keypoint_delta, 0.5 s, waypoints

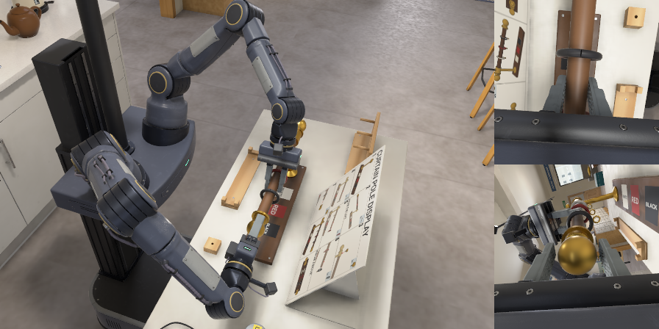R 50 862 686, 34 -3 94, -16 98 9, 58. L 100 861 832, -11 94 -33, -94 0 33, 27. Base. Camera 1022, 2 68 73, 100 -3 0

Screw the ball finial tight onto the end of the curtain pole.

R501500499430525526566474477 L499500500526500492475500510 B500500500
